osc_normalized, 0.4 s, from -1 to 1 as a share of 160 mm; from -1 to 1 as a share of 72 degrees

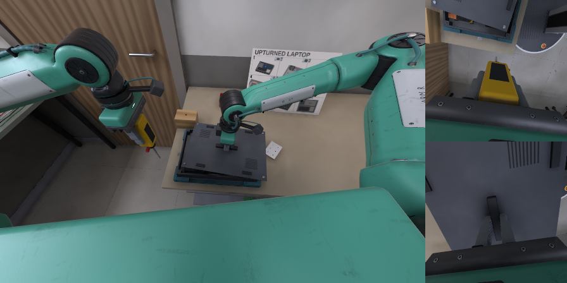R 430 -97 88, 0 0 -100, -96 28 0, 16. L 399 169 245, -1 -3 -100, -99 17 0, 42. Base. Camera 127 -6 573, 56 -6 -83, -10 -99 0

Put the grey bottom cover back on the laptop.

[0.012, 0.190, -0.050, 0.003, -0.002, 0.074, 1.00, 0.000, 0.003, 0.000, 0.000, 0.000, 0.000, 0.43, 0.000, 0.000, 0.000]
